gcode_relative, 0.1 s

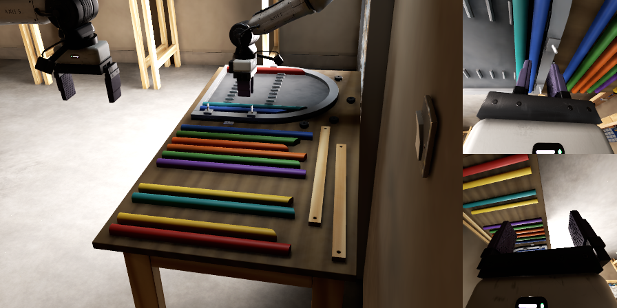R 442 74 298, 0 0 -100, 0 -100 0, 94. L -82 276 89, 13 0 -99, 99 0 13, 30. Base. Camera 1254 589 669, -83 -23 -50, -24 97 -6

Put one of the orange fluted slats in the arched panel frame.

T2 G91 G1 X23.5 Y-5.0 Z0.0 A-0.2 B1.1 C0.0 S30.2
